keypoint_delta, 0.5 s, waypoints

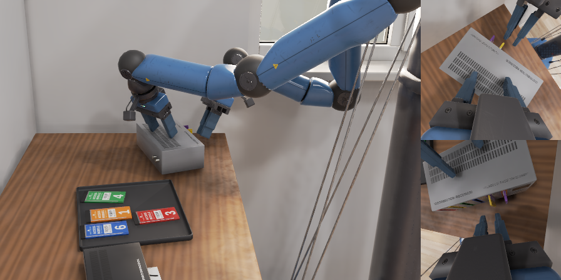R -1 607 1524, -38 88 -29, -35 15 93, 20. L -115 573 1455, 29 89 35, 77 0 -64, 60. Camera 660, 1 38 92, 100 -3 0

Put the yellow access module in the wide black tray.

R491510498493506522488495521 L501520500503500496496501501
